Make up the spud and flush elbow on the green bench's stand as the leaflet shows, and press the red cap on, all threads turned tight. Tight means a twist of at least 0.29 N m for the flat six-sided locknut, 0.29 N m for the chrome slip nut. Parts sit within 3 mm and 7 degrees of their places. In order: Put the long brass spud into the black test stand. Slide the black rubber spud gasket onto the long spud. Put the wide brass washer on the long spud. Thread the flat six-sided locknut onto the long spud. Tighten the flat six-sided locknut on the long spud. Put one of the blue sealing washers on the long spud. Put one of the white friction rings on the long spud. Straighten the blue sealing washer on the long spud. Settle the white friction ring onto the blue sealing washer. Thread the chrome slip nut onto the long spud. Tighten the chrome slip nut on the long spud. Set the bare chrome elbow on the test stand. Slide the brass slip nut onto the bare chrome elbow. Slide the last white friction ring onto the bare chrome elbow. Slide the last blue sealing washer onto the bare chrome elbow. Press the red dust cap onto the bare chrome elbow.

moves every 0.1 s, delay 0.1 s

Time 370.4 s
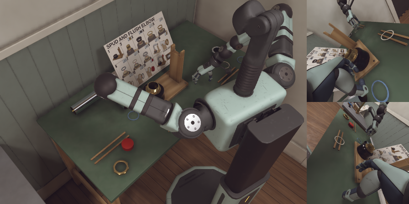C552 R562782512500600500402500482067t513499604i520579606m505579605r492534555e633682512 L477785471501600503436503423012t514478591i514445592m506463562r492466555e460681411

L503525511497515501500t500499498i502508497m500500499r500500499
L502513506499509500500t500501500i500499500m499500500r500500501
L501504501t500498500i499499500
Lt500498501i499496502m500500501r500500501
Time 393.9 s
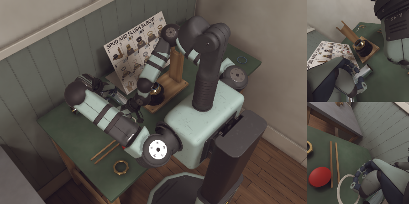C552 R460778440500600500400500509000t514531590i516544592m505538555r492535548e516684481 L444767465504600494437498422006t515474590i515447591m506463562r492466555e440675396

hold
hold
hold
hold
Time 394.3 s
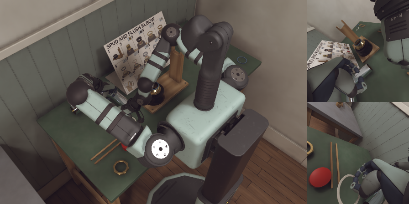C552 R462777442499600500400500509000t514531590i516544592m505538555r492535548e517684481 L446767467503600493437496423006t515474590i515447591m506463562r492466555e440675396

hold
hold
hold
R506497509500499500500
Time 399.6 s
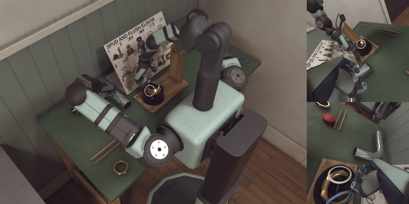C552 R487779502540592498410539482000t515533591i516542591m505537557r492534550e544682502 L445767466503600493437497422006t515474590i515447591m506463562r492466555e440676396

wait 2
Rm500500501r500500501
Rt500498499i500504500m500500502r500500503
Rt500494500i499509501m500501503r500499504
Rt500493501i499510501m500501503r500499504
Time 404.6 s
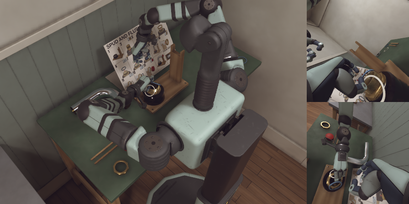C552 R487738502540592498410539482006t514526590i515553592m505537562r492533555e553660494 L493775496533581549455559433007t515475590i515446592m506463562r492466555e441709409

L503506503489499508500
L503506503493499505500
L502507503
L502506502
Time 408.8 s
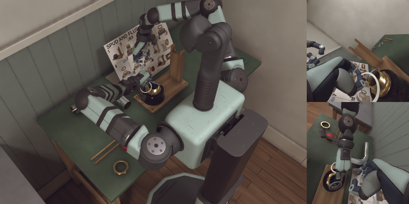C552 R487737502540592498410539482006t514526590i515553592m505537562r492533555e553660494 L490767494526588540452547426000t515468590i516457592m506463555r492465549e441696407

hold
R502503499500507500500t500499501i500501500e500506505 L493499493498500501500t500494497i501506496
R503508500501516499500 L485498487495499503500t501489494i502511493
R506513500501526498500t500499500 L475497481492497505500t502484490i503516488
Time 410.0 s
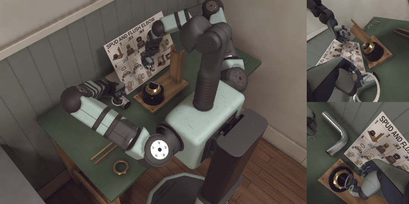C552 R493754503521590462446543572008t514525590i515554592m505537562r492533555e557668500 L456766469504600507456508410000t515468591i516457592m506462553r492464547e438675391

R509518500501537498500 L483498487494498503500
R509518500501537498500 L492499493497499502500
R509518500501537498500 L498499498499500501500
R510518500501536498500
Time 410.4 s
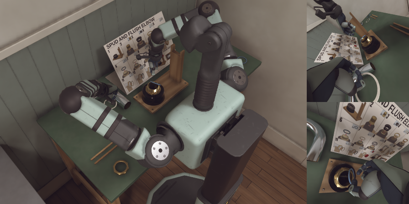C552 R496763503500590456495543590008t514525590i515554592m505537562r492533555e554672502 L450765464500600500458500409000t515468591i516457592m506462553r492464547e438672388

R509517499501534498500
R507513498501526498500
R505508499501518499500
R503503499500510500500
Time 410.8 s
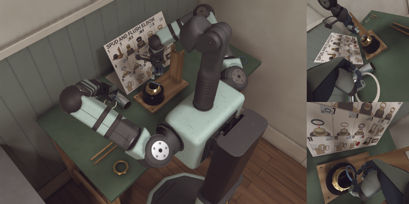C552 R499769503483591461535542584008t514525590i515554592m505537562r492533555e550676502 L450765464500600500458500409000t515468591i516457592m506462553r492464547e438671388

hold
R501500499
hold
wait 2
R499505498
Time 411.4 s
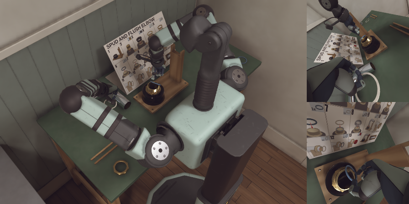C552 R499770504481590462540543581008t514525590i515554592m505537562r492533555e549677503 L450765464500600500458500409000t515468591i516457592m506462553r492464547e438671388

R497511496501500499500
R497512496501501499500
R498510496
R499509496
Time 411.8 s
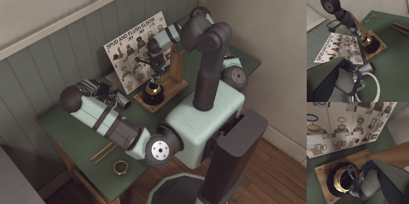C552 R498774503482591463540542581008t514525590i515554592m505537562r492533555e546679502 L450765464500600500458500409000t515468591i516457592m506462553r492464547e438671388

R499507496
R500504497
Re500505502
hold
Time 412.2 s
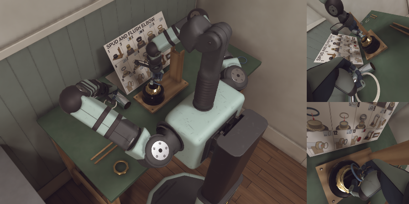C552 R497777501482591463541542581008t514525590i515554592m505537562r492533555e544681502 L450765464500600500458500409000t515468591i516457592m506462553r492464547e438671388

hold
hold
Rt500502500i500498500
Rt500505500i500495500
Ri500495500
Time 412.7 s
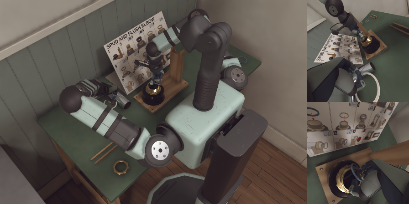C552 R497777501482591463541542581008t514525590i515554592m505537562r492533555e545682503 L450765464500600500458500409000t515468591i516457592m506462553r492464547e438671388

Ri500495500
Ri501494500
Rt500502500i501495500
Rt500503500i501495499
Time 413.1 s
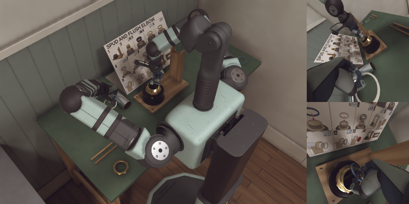C552 R497777501482591463541542581000t514529590i515547592m505537562r492533555e545682503 L450765464500600500458500409000t515468591i516457592m506462553r492464547e438671388

Rt500503500
Rt500501500i500499500
Rt500501499i500498499m500500499
Rt501503497i501496497m500500497r500500498
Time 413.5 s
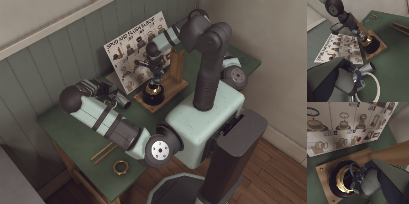C552 R497777501482591463541542581000t514531591i516544592m505537562r492533555e545682503 L450765464500600500458500409000t515468591i516457592m506462553r492464547e438671388

hold
Rt501504498i501496498m500500497r500500497
R500499499m500500497
R500497499r500500498
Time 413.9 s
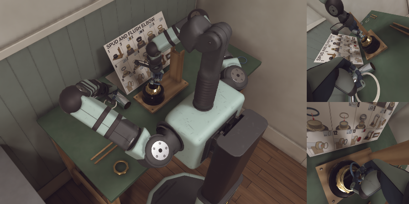C552 R497777501482591463541542581000t515531590i517543591m505537559r492533553e545682503 L450765464500600500458500409000t515468591i516457592m506462553r492464547e438671388

R501494499i500496498m500500497r500500498
R501493499
R501493499t500505498m500500498r500501498
hold
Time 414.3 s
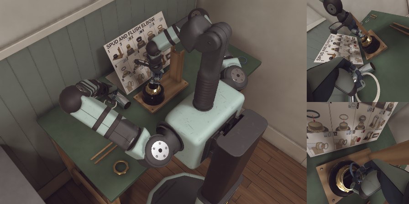C552 R497775501482591463541542581000t515531590i517543592m505537556r492533551e545681503 L450765464500600500458500409000t515468591i516457592m506462553r492464547e438671388

R501498499
hold
Rm500501499r500501499
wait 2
R500499498505500498500
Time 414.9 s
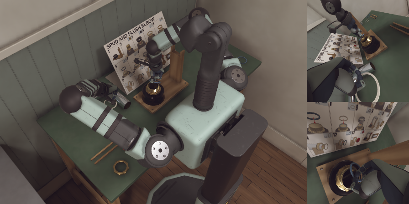C552 R497774501482591463541542581000t514531591i516543592m505538554r492535549e546680502 L450765464500600500458500409000t515468591i516457592m506462553r492464547e438671388

R499498496510500496500e478493486
R498498494514500494500e469489478
R498498494515500494500e465489472
R499498495515500494500e464491469
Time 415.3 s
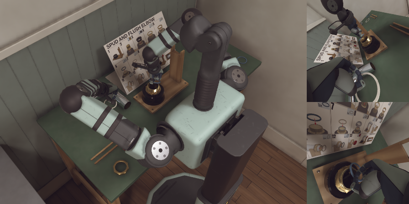C552 R497774500489597480543523587000t514531591i516543592m505538554r492535548e534676494 L450765464500600500458500409000t515468591i516457592m506462553r492464547e438671388

R499498495515500493500e465494467
R499499494515500493500e465499464
R498500493515500494500e466503461
R498501490514500495500e469506461
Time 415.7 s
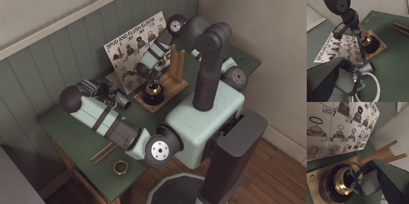C552 R496774498499600502544499590000t514531591i516543592m505538554r492535548e519674478 L450765464500600500458500409000t515468591i516457592m506462553r492464547e438672388

R497503488512499495500e473511466
R497504489510500495500
R497503490509500496500
R499502494506500498500
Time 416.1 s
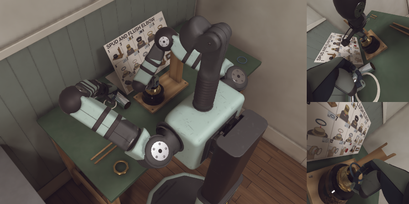C552 R494775495505598517544483588000t514531591i516543592m505538554r492535548e511678468 L449765464500600500458500409000t515468591i516457592m506462553r492464547e438671388

hold
hold
hold
hold
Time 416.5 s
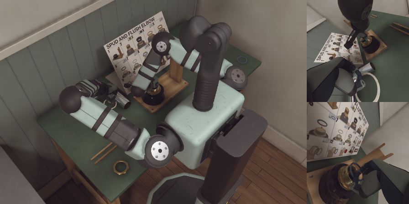C552 R494776494506598520543479588000t514531591i516543592m505538554r492535548e508680464 L450765464500600500458500409000t515468591i516457592m506462553r492464547e438671388

hold
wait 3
R503500501
hold
hold
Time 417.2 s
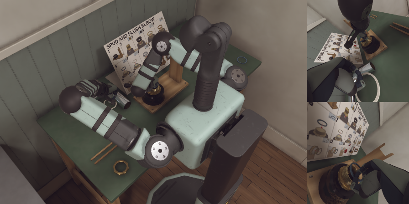C552 R494776494506598520543479588000t514531591i516543592m505538554r492535548e509680465 L449765464500600500458500409000t515468591i516457592m506462553r492464547e438671388

R501499500
Lt503482488i504516488
R501501499500500501500
R501506498500500502500
R501508498500500503500
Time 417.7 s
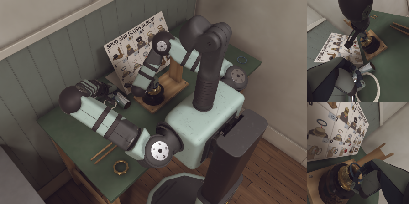C552 R494776494505598520544480588000t514531591i516543592m505538554r492535548e509680465 L449765464500600500458500409000t515468591i516457592m506462553r492464547e438671388

R501506499
R502503500
hold
hold
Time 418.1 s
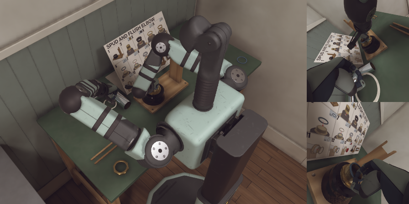C552 R494779494503598520544480588000t514531591i516543592m505538554r492535548e508682465 L449765464500600500458500409000t515468591i516457592m506462553r492464547e438671388

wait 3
Rt501503499i500498499
Rt499500500i500499500
Rt500499500i500501500
hold
Rt500498500i500502500
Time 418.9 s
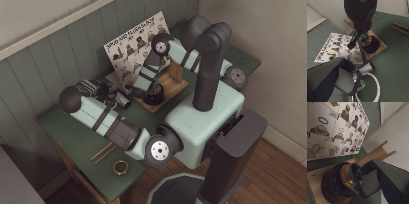C552 R494779494503598520544480588000t514530591i516544592m505538554r492535548e508682465 L449765464500600500458500409000t515468591i516457592m506462553r492464547e438671388

Rt500496500i499506500m500499503r500499503
Rt500494500i499509500m500499505r500499504
Rt500496500m500499506r500499505
Rt500499500i499504500m500500505r500499504
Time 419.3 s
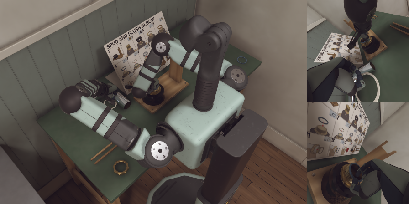C552 R494779494503598520544480588005t514526591i515551592m505537558r492534552e508682465 L449765464500600500458500409000t515468591i516457592m506462553r492464547e438671388

hold
Rm500500502
Rr500500501
R501498500
R501495500
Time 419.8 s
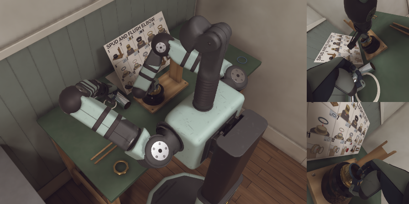C552 R494779494503598520544480588006t514526591i515553592m505536562r492533555e508682465 L449765464500600500458500409000t515468591i516457592m506462553r492464547e438671388

R501491500
R502488500
R502487500
R501488500
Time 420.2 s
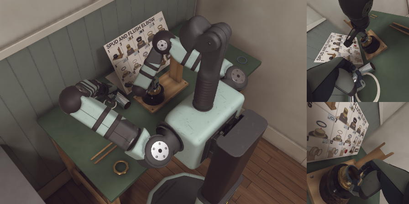C552 R494774494503598520544480588006t514526591i515553592m505536562r492534555e510678465 L449765464500600500458500409000t515468591i516457592m506462553r492464547e438671388

R501491500
hold
hold
hold
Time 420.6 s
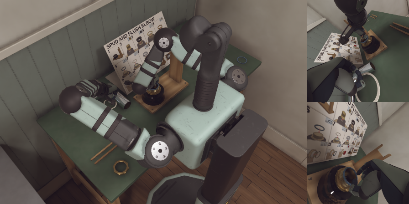C552 R494772494503598520544480588006t514526591i515553592m505536562r492534555e510676465 L449765464500600500458500409000t515468591i516457592m506462553r492464547e438671388

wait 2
R505492500e503491497
R511484502498501499500e509481497
R526480506495503498500e519473509
R539480509492504498500
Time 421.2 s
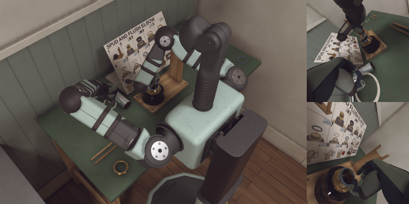C552 R496769494504598519544481588006t514526591i515553592m505536562r492534555e512672464 L449765464500600500458500409000t515468591i516457592m506462553r492464547e438672388

R546479511490505498500
R548478513489505498500
R549477513489505497500
R548478512490505497500
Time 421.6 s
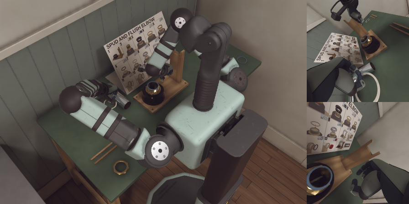C552 R514760498508600505550492586006t514526591i515553592m505536562r492534555e528659475 L450765464500600500458500409000t515468591i516457592m506462553r492464547e438671388

R548480514491504497500
R546483519492503498500
R543489526495500499500e548495517
R539494533498496500500e544501517 L502500500
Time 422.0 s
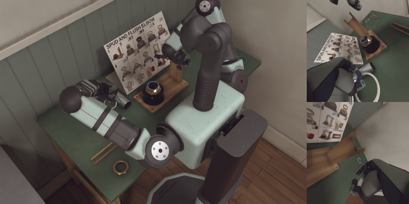C552 R537751506511599490554503584006t514526591i515553592m505536562r492534555e556650485 L450765464500600500458500409000t515468591i516457592m506462553r492464547e438672388

R535499539501493500500e538505516 L507501505
R531502542504492501500e535508515 L514502510499500499500
R528504543505491502500 L522503518499500498500
R528505543505490502500 L530504524499500498500
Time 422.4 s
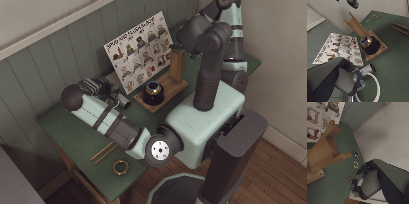C552 R552751524511599492545502589006t514526591i515553592m505536562r492534555e574653491 L454766467501600499458499409000t515468591i516457592m506462553r492464547e440673393

R529506544505491502500 L536505528499500497500
R528507543505491502500 L538506530499500497500
R527511542504492502500 L537506530499500497500
R526515540503494502500 L537506530499500497500
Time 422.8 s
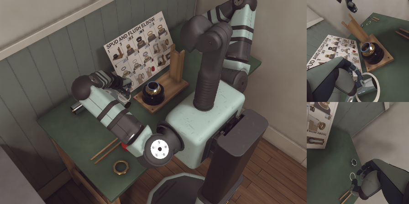C552 R563754541509600499534498594006t514526591i515553592m505536562r492534555e587658494 L467768479504600497458499409000t515468591i516457592m506462553r492464547e445675404

R525521538502495502500e525527511 L537506530499500497500
R524525537501496502500e520530512 L537505530499500497500
R525528536500497502500 L536505529
R524529535500497502500 L535505527500500498500
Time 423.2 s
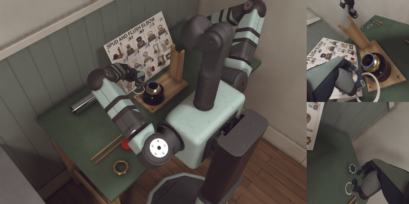C552 R574763559506600501527497596006t514526591i515553592m505536562r492534555e598669498 L483771493509599495458499409000t515468591i516457592m506462553r492464547e455682417

R523529534500497502500 L529506522500500498500
R523529534500497502500 L521508517500500498500
R522529534500497502500 L514508513
R523529534500497502500 L510507509
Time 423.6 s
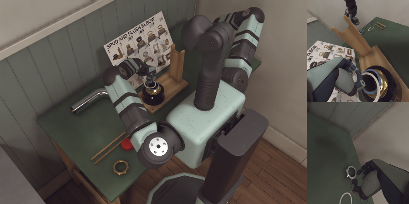C552 R586778577503600500522499597006t514526591i515553592m505536562r492534555e600685505 L497775504512599494458499409000t515468591i516457592m506462553r492464547e466690427

R522527532500497502500 L505504504
R519525529500497502500
R513519521
R508512513500499501500
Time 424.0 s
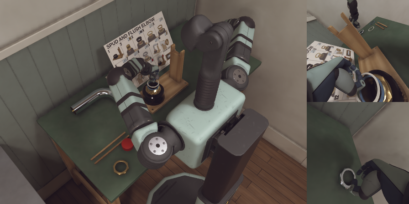C552 R595789590501600500519500598006t514526591i515553592m505536562r492534555e595697509 L499776507512599494458499409000t515468591i516457592m506462553r492464547e467692428

R503505506 L500499498
R500501500
hold
hold
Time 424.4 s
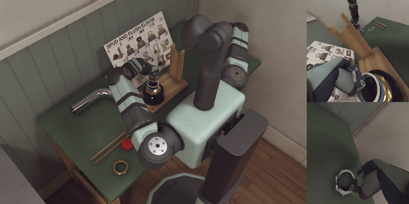C552 R597793594500600500518500598006t514526591i515553592m505536562r492534555e592704510 L499776506512599494458499409000t515468591i516457592m506462553r492464547e467692428

hold
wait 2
R499498497
R498497496 L499500497
R499497496
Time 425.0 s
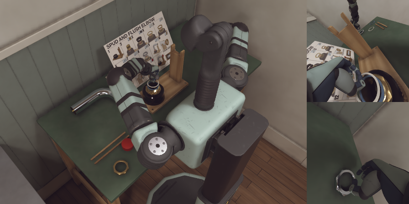C552 R597793594500600500518500598006t514526591i515553592m505536562r492534555e592704510 L499776506512599494458499409000t515468591i516457592m506462553r492464547e467692428

L500499498
hold
hold
L500503500
